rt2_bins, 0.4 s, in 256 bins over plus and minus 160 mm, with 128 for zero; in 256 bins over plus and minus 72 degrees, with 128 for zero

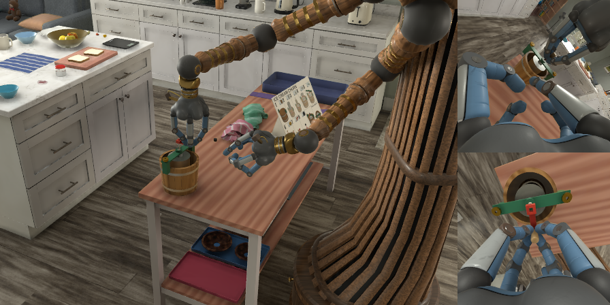R 725 -44 868, 0 0 -100, -100 -7 0, 8, tips 0 -14 179, 17 0 179, 0 14 179, -12 0 178. L 589 25 861, 92 -25 -31, 30 -8 95, 15, tips 0 0 178, 34 0 132, 0 -34 132, -34 0 132. Base. Camera 615 1502 1714, -2 -87 -50, -100 1 2

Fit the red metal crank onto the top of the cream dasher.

0 129 129 124 128 128 133 255 128 128 128 127 127 128 128 129 129 128 128 128 128 128 128 128 128 128 236 128 128 128 128 128 128 128 128 128 128 128 128 128 128 128
